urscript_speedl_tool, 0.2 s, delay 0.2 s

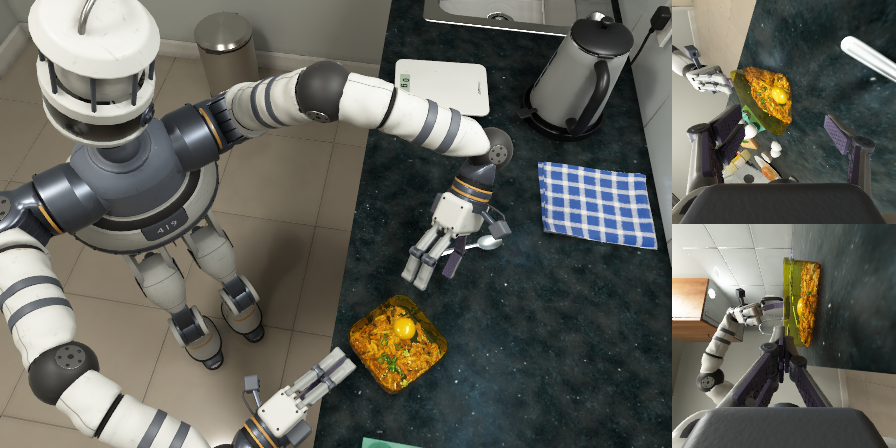R 10 810 218, 74 0 67, 0 100 0, 0. L 169 773 359, -32 73 -60, 67 62 41, 100. Camera 1766, 0 86 51, 100 0 0

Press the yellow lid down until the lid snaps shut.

speedl(in_tool([-0.014, -0.004, 0.011, 0.00, -0.03, 0.00]), a=5) # right
rq_move(255) # right
speedl(in_tool([0.060, -0.021, 0.016, -0.33, -0.07, 0.51]), a=5) # left
rq_move(43) # left
